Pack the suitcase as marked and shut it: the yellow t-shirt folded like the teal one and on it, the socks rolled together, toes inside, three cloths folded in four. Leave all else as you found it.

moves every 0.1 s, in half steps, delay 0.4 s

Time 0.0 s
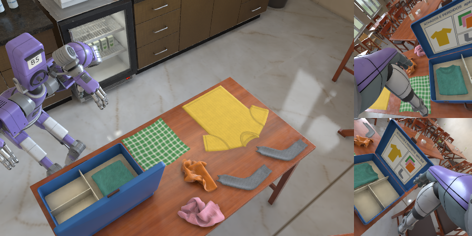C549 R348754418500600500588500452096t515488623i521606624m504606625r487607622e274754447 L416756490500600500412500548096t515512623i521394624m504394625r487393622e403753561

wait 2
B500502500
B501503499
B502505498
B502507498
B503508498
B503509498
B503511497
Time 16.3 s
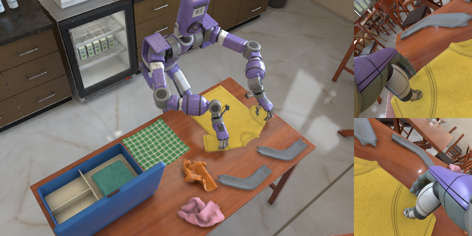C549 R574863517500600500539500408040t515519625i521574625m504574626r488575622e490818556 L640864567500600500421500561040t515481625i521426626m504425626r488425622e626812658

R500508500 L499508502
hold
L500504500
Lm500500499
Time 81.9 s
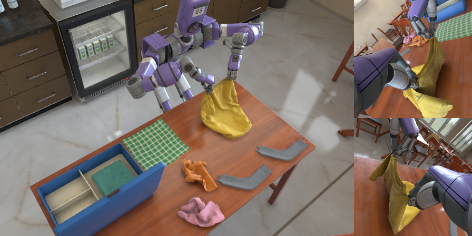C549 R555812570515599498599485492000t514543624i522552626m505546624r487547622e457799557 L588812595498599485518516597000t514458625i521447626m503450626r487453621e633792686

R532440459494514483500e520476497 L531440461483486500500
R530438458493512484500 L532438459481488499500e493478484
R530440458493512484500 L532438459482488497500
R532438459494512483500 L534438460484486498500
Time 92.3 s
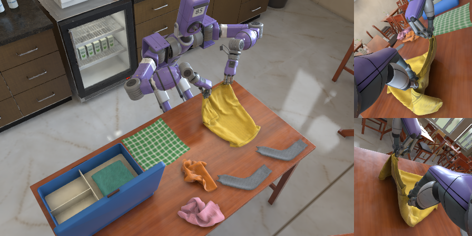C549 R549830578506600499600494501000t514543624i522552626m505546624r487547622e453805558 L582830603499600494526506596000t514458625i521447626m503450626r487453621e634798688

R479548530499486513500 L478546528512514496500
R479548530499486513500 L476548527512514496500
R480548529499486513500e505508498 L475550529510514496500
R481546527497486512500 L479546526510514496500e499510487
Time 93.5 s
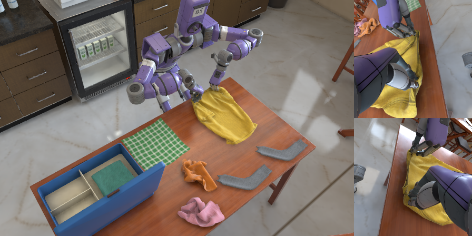C549 R537856594483598496595517526000t514543624i522552626m505546624r487547622e455812558 L570856619509598515550482585000t514458625i521447626m503450626r487453621e634806682

R493516506 L493516508503502499500
R491524511499496504500 L491524511503504497500
R490528513499496504500 L490528513503504497500
R494526510499496504500 L492524510503504499500
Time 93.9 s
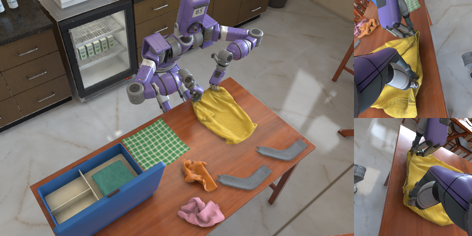C549 R537857594483598495595518527000t514543624i522552626m505546624r487547622e455812558 L570857619509598515550483585000t514458625i521447626m503450626r487453621e634806682

R495518507 L493518508
R497510503 L496510505
hold
R500500500
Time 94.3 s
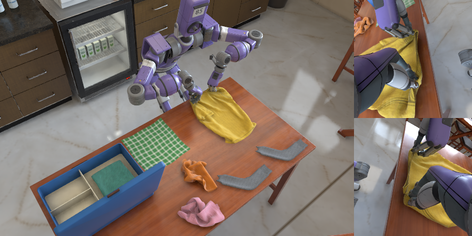C549 R535862596481598494594520529000t514543624i522552626m505546624r487547622e455814558 L568862621511598517552480583000t514458625i521447626m503450626r487453621e633808681

hold
hold
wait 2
Rt504522489i498485493m500498498r500505501 Lt504474488i499516493m501505496r500495501
Rt502500498i499503499m499509501r499516501 Lt502498497i500498499m501489500r499483502
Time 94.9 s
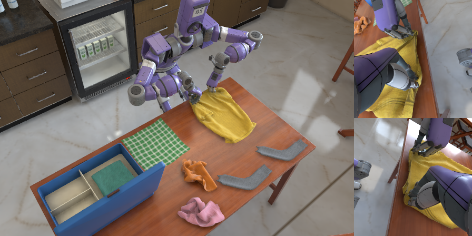C549 R535863597480598494593521529000t514543624i522552626m505546624r487547622e455815558 L567863622511598517553480583000t514458625i521447626m503450626r487453621e633810681

Rt501482501i498518500m499521501r498525500 Lt501517499i500483499m500481500r498473502
Rt500475501i496521499m500522501r500518500 Lt501522500i499480499m501476501r500482500
Rt500474501i497520499m500515500r502509499 Lt500525500i500481499m501483500r502492498
Rt500487500i499510499m500511500r502506499 Lt499513500i500491499m501492499r502495498
Rt500496500i500503500 Lt499505500i500498500
hold
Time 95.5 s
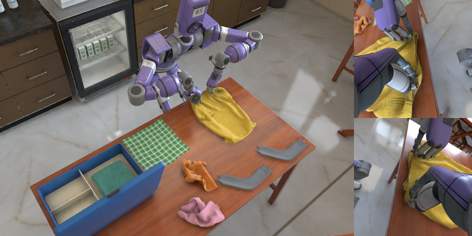C549 R535863597480598494593521529018t515531624i522565626m504563625r486569622e455815558 L567863622511598517553480583020t516469624i521434626m503433626r486430623e633810681

Lt500499500
Rm500501500
Rm500501500
R500498500 L500498500
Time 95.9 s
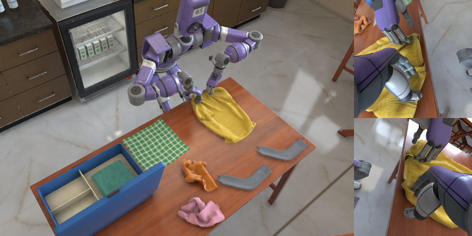C549 R535863597480598494593521530041t515519624i521575625m504573625r488574621e455815558 L567863622511598517553480583041t515482624i521425625m504425625r488426621e633810681

R500496500
L500496500
R500496500 L500494500
R501492498 L503492499
R501488498 L503490499
R501486498 L503486499
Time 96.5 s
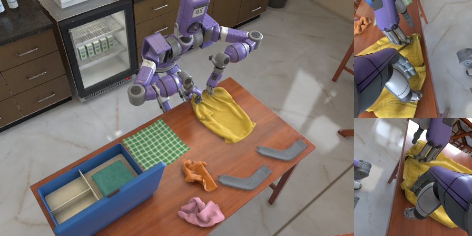C549 R535863597480598494593521529041t515519625i521575625m504574625r488575621e455815558 L567863622511598517553480583040t515481624i521426626m504425625r488425621e633809681

R500480496503502499500 L504480500500498500500
R500484496 L505474498497496501500
L504480500497496503500
hold
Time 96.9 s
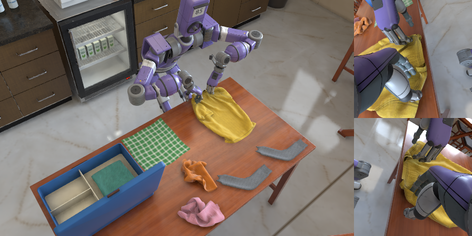C549 R535861596480598494593521530041t515519625i521575625m504574625r488575621e456814558 L567861622511598517553480583040t515481624i521426626m504425625r488425621e633808681

hold
R501500498
L501500498
R508490490499506497500 L509492489498494499500
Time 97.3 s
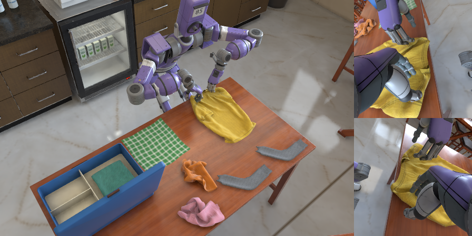C549 R535858596481598495594520529041t515519625i521574625m504575625r488575621e455813558 L568857622509598516551482584040t515481624i521426626m504425625r488425621e634806683

R516480476498514495500 L520480478496486500500
R525470460499522493500 L532470468493478501500e502480512
R533464451499528491500 L542464459491472501500
R536464443499530491500 L547464452491470501500
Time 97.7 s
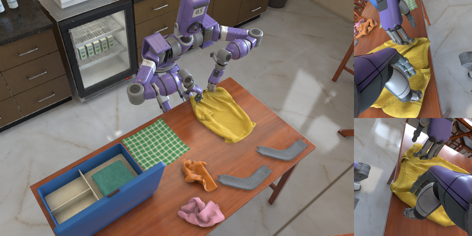C549 R535858595481598495594520528041t515519625i521574625m504575625r488575621e455813558 L569856621509598516550482584040t515481624i521426626m504425625r488425621e634806683

R537470441499528491500 L547468452490472503500
R537478440497528490500e512490496 L550476451488472502500
R540484439497530490500e515492495 L555482449489470500500
R541492437497528490500e515500495 L556490447494472500500
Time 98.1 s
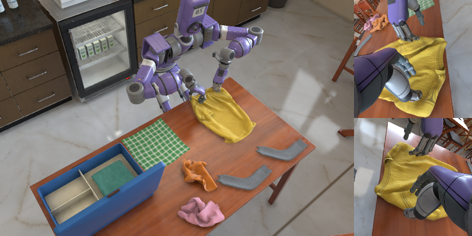C549 R541851586486599497598514511041t515519625i521574625m504575625r488575621e456811557 L576850613506599511535487593040t515481624i521426626m504425625r488425621e634802685

R540498432499526493500 L557496443496474500500
R540502432499524497500 L557502443496476499500
R544504429496524499500 L562504443496476499500e496500473
R545506426496522499500 L564506442498478499500e496496473
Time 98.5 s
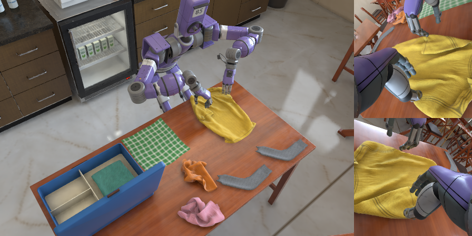C549 R550847573492600499599508489041t515519625i521574625m504575625r488575621e459809556 L588845602503600505513494599040t515481624i521426626m504425625r488425621e634802684

R543508425498522499500 L565506440498478499500
R545512421498522499500 L567510436499478497500
R547516420497522501500 L569516435499478497500
R548520418496522500500e555502496 L571520436499478497500
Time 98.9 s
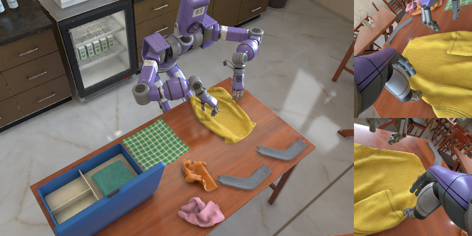C549 R560847558494600499595505471041t515519625i521574625m504575625r488575621e467811555 L601845589502600504495496600040t515481624i521426626m504425625r488425621e633802678

R549524416496522499500e556502499 L574524435499478497500
R539524430498518499500 L560522447498482499500
R531522446498514499500 L548520457498486499500
R518514471 L527512476499492497500
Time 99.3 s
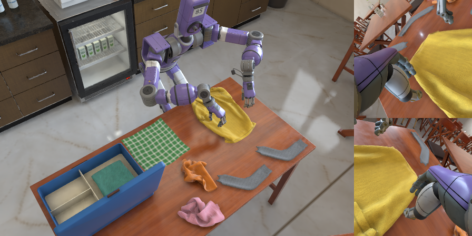C549 R570850540493600499589506455041t515519625i521574625m504575625r488575621e478812554 L616848575502600504478496598040t515481624i521426626m504425625r488425621e631804668

R507504488 L510504491
L500500500498500499500
hold
Rt500502500i500499500m500499500r500499500 L500500500t500499501i500502500m500501501r500501500
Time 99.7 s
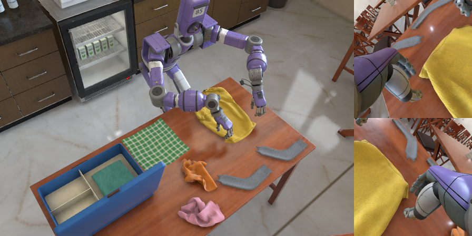C549 R578855526494600500583505444041t515519625i521574625m504575625r488575621e487813554 L628852565502600505466496594040t515481624i521426626m504425625r488425621e628806660

R504506500499504497500t500506500i500495500m500495500r500495500 L499506491498502499500t500495501i500506500m500504501r500504500
R510512496498510495500 L498516478496502500500t500495500e494502487
R513518494499514493500i500495500m500495500r500496500 L497524471493504501500t500495500m500505500r500504500
R516520493499516491500t500506499m500499500r500498500 L496528468493506501500t500494498i500503499m500502499r500503500
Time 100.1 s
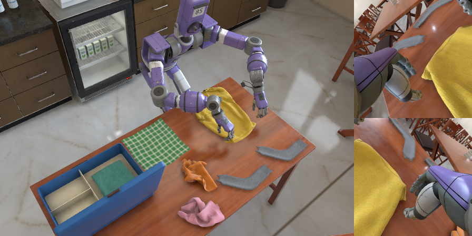C549 R578855526494600499583504444041t515519625i521574625m504575625r488575621e487813554 L629853565502600504466497594040t515481624i521426626m504425625r488425621e628806660

R512522496499514491500t500501500i500499500m500499500 L497530475493504501500t500499500i500501500m500502500
R507522499499512493500 L498528484495502502500m500501500
R503522499m500499500 L499524493497502501500i500499500
R503522499 L499524497
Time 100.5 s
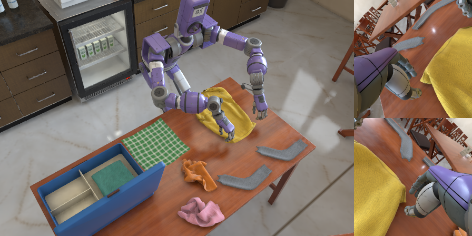C549 R580857525497600498579501439031t515524625i521570625m504570625r488570621e488815555 L628856560502600501468500595031t515476625i521431626m504429626r488429621e627807658

R503522499 L501524498
R502520501 L500522500
R500516500 L500518500
R500512500 L500512500
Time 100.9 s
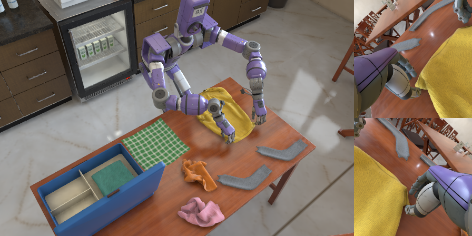C549 R582863524502600498574497432028t515526624i521569625m504569625r488569621e489819555 L628862556501600497470503595028t515475625i521432625m504431625r488431621e626812656

R500506500
hold
hold
Rt500505500i500496500m500496500r500496500 Lt500494500i500503501m500505500r500503500
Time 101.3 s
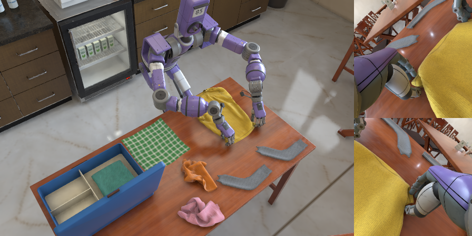C549 R582867524502600498574497432028t515526624i521569625m504568625r488569621e489820556 L628867556501600497470503595029t515475625i521432625m504431625r488431621e625814656

Ri500495500m500495500 Li500504500r500504500
Rr500496500 Lt500494500i500505500m500505500
Rt500506500i500495500m500495500r500496500 L501504498t500494500i500506500m500506500r500504500
Rt500506500i500495500m500495500r500496500 Lt500494500i500505500m500505500r500504500
Rt500506500i500495500m500495500r500496500 Lt500493500i500505500m500506500r500504500
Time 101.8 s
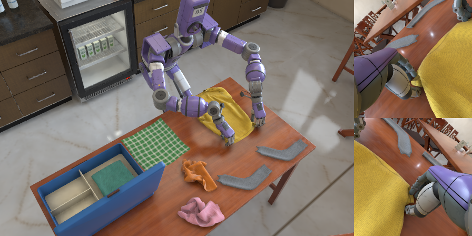C549 R582867524502600498574497432024t515527625i521566625m504565625r488566621e489820556 L628867556501600497470503595023t515472625i521434626m504435626r488434621e625814656

Rt500507499i500495500m500495500r500496500 Lt500493500i500506500m500506500r500504500
Rt500508499i500495500m500495500r500496500 Lt500492499i500506500m500506500r500504500
Rt500507499i500495500m500495500r500496500 Lt500492499i500506500m500506500r500504500
Rt500506500i500494500m500495500r500496500 Lt500491499i500507499m500506499r500504500
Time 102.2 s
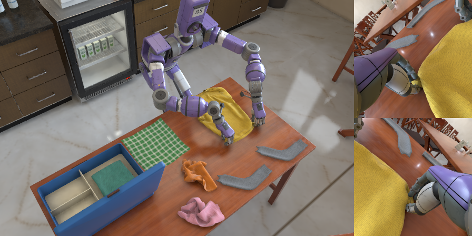C549 R582866524502600498574497432016t515530625i521561625m504560625r488562621e489820556 L628867556501600497470503595013t515468625i521439626m504440626r488438621e625814655

R500504500500502500500t500505500i500494500m500495500r500496500 L500504500i500507499m500506499r500504500
Rt500505500i500493499m500495500r500496500 Li500508498m500507499r500504500
R500506500500500500500t500506500i500493498m500494500r500495500 Lt501496499i500506499m500503500r500505500
Rt500507499r500495500 Lt502485495i499509497m500502499r500508500
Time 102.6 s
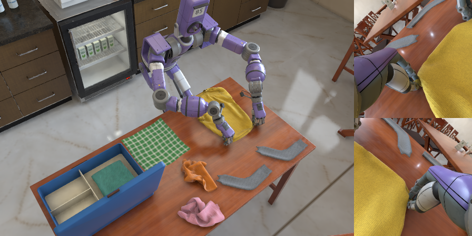C549 R583867524502600498574497432001t515538624i521555626m504554625r488557621e489820556 L628867556501600497470503595001t515462625i521445626m504447626r488443621e625814655

Rt501512496i499490497m501497498r500494500 Lt503473489i498516493m500505496
Rt503525489i497483493m501494496 Lt505462482i497522490m501509495
Rt505535482i496477489m501491494 Lm501508495
Ri495479490
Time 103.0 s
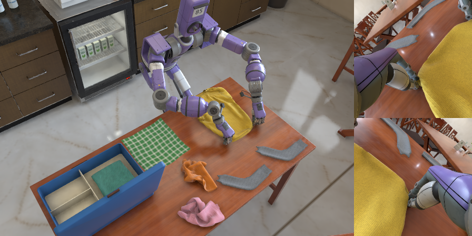C549 R583866524503600497573496432000t514540626i522552626m504549626r488552622e489820556 L628867556501600497470503595000t514461626i522447626m504452626r488448621e625814655

Ri494485492
Rt505524487i497486493
hold
Rt506523487i498485492
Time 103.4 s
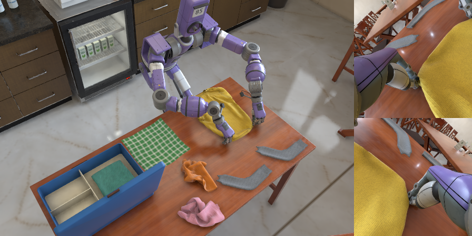C549 R583867524502600498573497432000t515550622i523543623m504547625r488547622e489821556 L628867556501600497470503595000t515459625i523447626m505454624r488453621e625814656

hold
R499498497e498490499 L500500500
R499490493500498500500 L504492500500502500500
R498480488500496500500 L509480499498504499500
R497472486500494500500 L513470501498504499500
R497464481499494497500 L514466502498506499500
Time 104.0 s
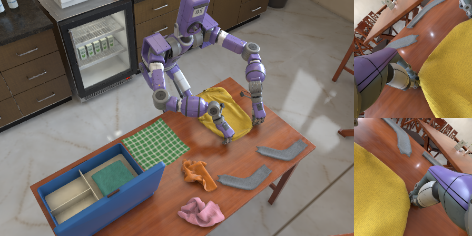C549 R583867524502600498573497432000t513551621i521544624m503548625r488547621e489821556 L628867556501600497470503595000t515458625i523447627m505454624r488453621e625814656

R494464478497494497500 L519464501496506499500
R491468479497496497500 L518466503494504498500
R491468479495496496500t502492503i500506502m502502500r500504500 L518468503494504500500
R491470479497494497500 L516472502496506500500
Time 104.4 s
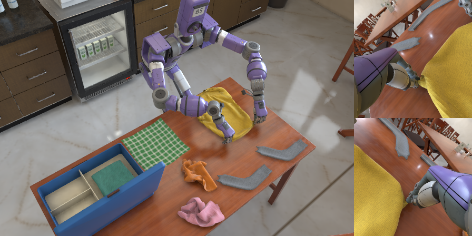C549 R582861521503600497576496435000t513552621i521544624m502548625r488547621e488817555 L630861556501600496474504596000t515458625i523447627m505454624r488453621e626812657

R492478482497496497500t503499500i500501500m502500499 L514478503496504499500
R494486487499498497500t503509496i500495498m501496498 L509486504
Rt502506497i500496499m500496499
Rt501500499i501500500m500498500 L501498498500502500500
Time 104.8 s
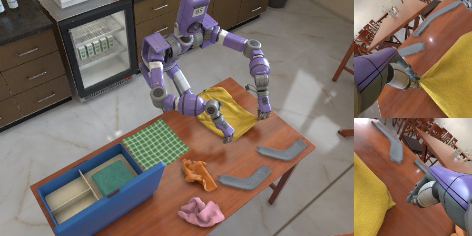C549 R580854516506600495578492438000t513551622i521546624m503550625r488550621e486815555 L634854557501600492477508597000t515458625i523447627m505454624r488453621e627810659

Rt499492502i501504502m500501501
Rt499493501i501505502m500501501 L500502500500500500500
Ri502505502
Rt498495500m499502501 L500500500
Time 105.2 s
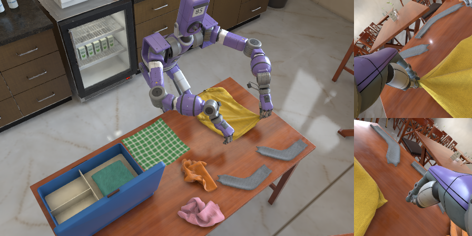C549 R580852514507600494579491439000t513551621i522546624m503550625r488551621e485814554 L635852557502600491479509597000t515458625i523447627m505454624r488453621e628809660

hold
Rt497496500i502504501m499502501
hold
Rt497496500
Rt497496500i503506502
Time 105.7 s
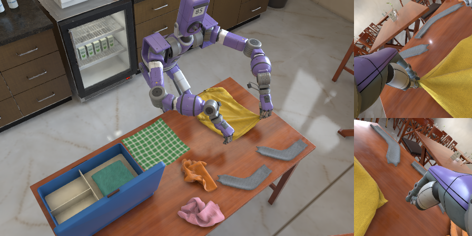C549 R580852514507600494579491439000t513549620i523546624m503549625r488551621e485814554 L635852557502600491479509597000t515458625i523447627m505454624r488453621e628809660

R500500500500498500500t497495500i504507502
R503500503500490500500t496489501i504511503m499508502r500505500
R507502509500482500500t496479502i504520505m499518504r499512501
R510504513499474502500t496475502i504523505m499519502r499515500
R512504513501468503500t500483502i501518503m500513500r499512501
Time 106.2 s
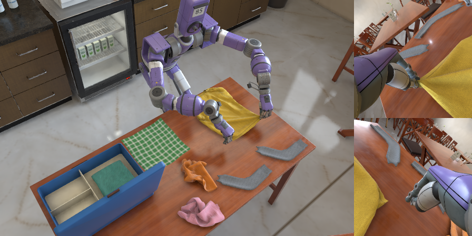C549 R580852514507600494579491439000t513548619i523545624m502549625r488551621e485814554 L635852557502600491479509597000t515458625i523447627m505454624r488453621e628809660

R510506513501468503500t502492501i499511500m501506498r501508500
R510510513501468503500i497504499r501504500
R510510513501468503500t502500501i497502498m501500499
R510510513501468503500t502501502m501500500e519500501
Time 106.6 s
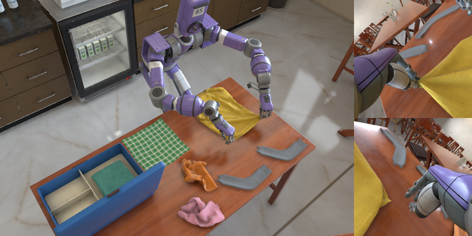C549 R581853517507600495587492452023t509528621i528565629m501566627r487563622e487815555 L635852557502600491479509597000t515458625i523447627m505454624r488453621e628809660

R508514512501468503500i498502498e521500502 Le502494501
R508514512501468503500t502501501i498501498
R509512510501468503500m501499500
R507516509501468503500t501501500
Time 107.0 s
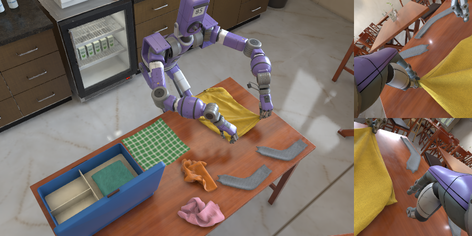C549 R583855520506600498596494474031t512523622i524568629m503569626r488569622e490815555 L635852557502600491479509597000t515458625i523447627m505454624r488453621e628809660

R505516509499474502500t501501500
R505516509499482502500
R507518509499488502500i499499499m500500499
R507522509500492500500
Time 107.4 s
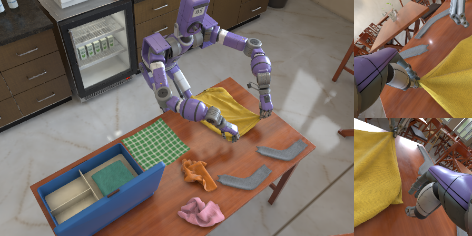C549 R585858522504600500600496499030t513524624i522569626m504569626r488569622e496817556 L635852557502600491479509597000t515458625i523447627m505454624r488453621e628808660

R504526506500494500500t501501501
R504526506500494500500
R503522503
R501514503500498500500
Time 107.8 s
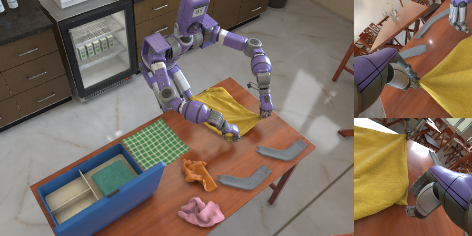C549 R587862524503600500599497512029t514525624i521568626m504568625r488569622e500818557 L635852557502600491479509597000t515458625i523447627m505454624r488453621e628808660

hold
hold
hold
Rt501504499i500498500m500498500r500497500
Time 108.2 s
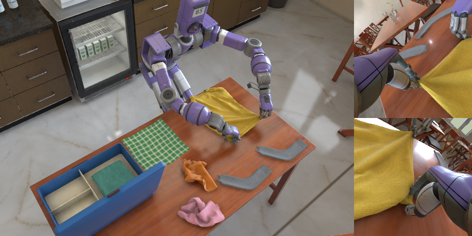C549 R587867525503600500599497515028t515525625i521568625m504568625r488569622e501820558 L635852557502600491479509597000t515458625i523447627m505454624r488453621e628808660

Rt501506499i500496500m500496500r500494500
hold
Rt500504500i500496500m500496500r500494500
Rt500503500i500496500m500496500r500494500
Ri500496500m500496500r500494500
Rt500504500i500496500m500496500r500494500
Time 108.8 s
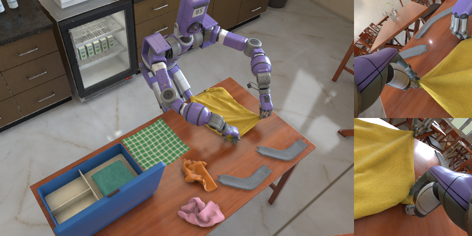C549 R587867525503600500599497516023t515528624i521565625m504566625r488565622e501821558 L635852557502600491479509597000t515458625i523447627m505454624r488453621e628808660

Rt500504500i500495500m500496500r500494500
Rt500505500i500495500m500496500r500494500
Rt500505500i500495500m500496500r500494500
Rt500505500i500495500m500495500r500494499
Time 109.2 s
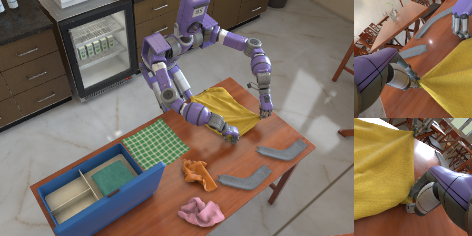C549 R587867525503600500599497516017t515530624i521562625m504562625r488559622e501821558 L635852557502600491479509597000t515458625i523447627m505454624r488453621e628808660

Rt500506500i500494500m500495500r500495499
Rt500506499i500494499m500495500
Rt500507500i500493499m500495500
Rt500507499i500494498m500495500
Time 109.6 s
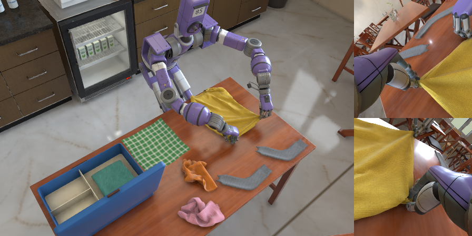C549 R587867525503600500599497516008t515534625i521556626m504557625r488551622e501820558 L635852557502600491479509597000t515458625i523447627m505454624r488453621e628808660

Rt500508500m500495500
Rt501510497i499494498m500497498
Rt502523491i498487495m501494496
Rt504534483i497480491m501490494
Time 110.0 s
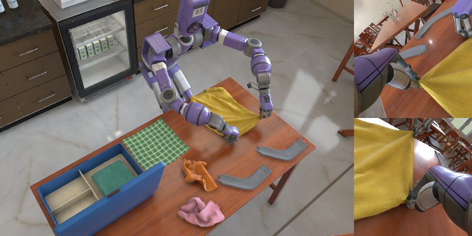C549 R587866525503600500599497516000t515537625i521552626m504551626r488547621e501820558 L635852557502600491479509597000t515458625i523447627m505454624r488453621e628808660

Rt505537481i498478490m501489494
hold
Ri497479490
hold
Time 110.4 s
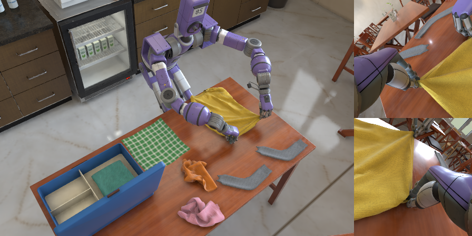C549 R587866525503600500599497516000t514538626i521552626m504550626r488547621e501820558 L635852557502600491479509597000t515458625i523447627m505454624r488453621e628808660

hold
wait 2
Rt507533483
hold
hold
